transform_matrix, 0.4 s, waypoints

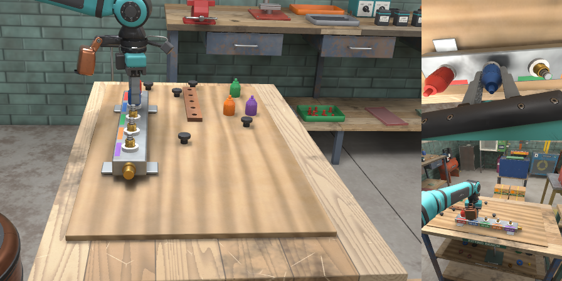R 660 -25 87, 0 0 -100, 22 -98 0, 31. Camera 788 -1309 525, 5 92 -40, 100 -4 5
matrix: 0.975 0.220 0.001 0.660 0.220 -0.975 -0.001 -0.025 0.000 0.001 -1.000 0.087; gripper: 0.031

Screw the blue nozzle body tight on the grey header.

matrix: 0.976 0.217 0.000 0.659 0.217 -0.976 0.000 -0.024 0.000 0.000 -1.000 0.086; gripper: 0.041
